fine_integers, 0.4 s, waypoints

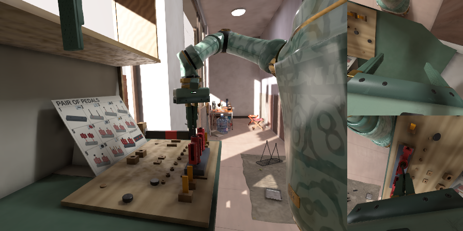R 388 -207 963, 1 0 -100, 88 47 0, 4. L 460 268 1141, 0 0 -100, 0 100 0, 110. Base. Camera 299 397 1078, 24 -96 -13, -97 -24 -5
38829,-20748,96321,16118,26863,4,392,45985,26817,114129,13,-31412,8,11000,0,0,0

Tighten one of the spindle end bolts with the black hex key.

38455,-20882,96272,18158,25661,32,0,45999,26810,114128,14,-31419,7,11000,1,2,-1
